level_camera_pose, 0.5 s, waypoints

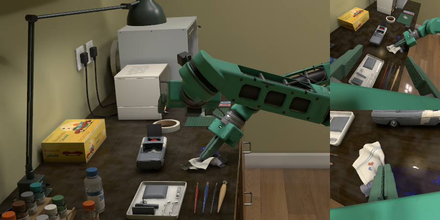R 70 599 1427, -67 70 -24, -33 1 94, 2. L 24 354 1171, -15 51 85, 99 12 10, 104. Base. Camera 606, -2 29 96, 100 7 0
R518650607433570476467501594002 L506588543485551585599512510104 B500500500

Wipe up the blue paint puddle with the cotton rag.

R517650611431570479471500596005 L506589543 B500499500
